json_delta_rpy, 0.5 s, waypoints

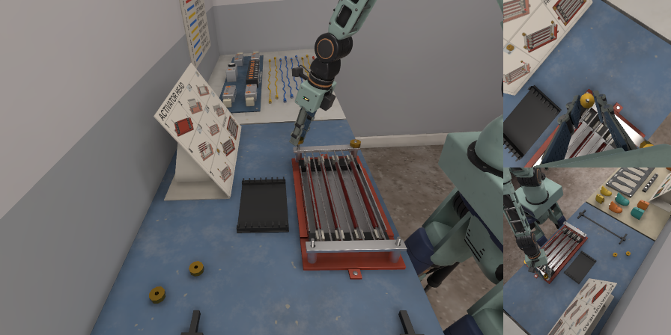R 375 -349 104, 26 -19 -95, -60 -80 0, 29. Base. Camera 451 459 564, 8 -82 -57, -100 -4 -8

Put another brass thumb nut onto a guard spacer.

{"arm": {"position": {"x": 0.0, "y": -0.1, "z": -3.8}, "grip": 0.15}, "base": {"forward": 0.0, "left": 0.1, "turn_left": 0.0}}
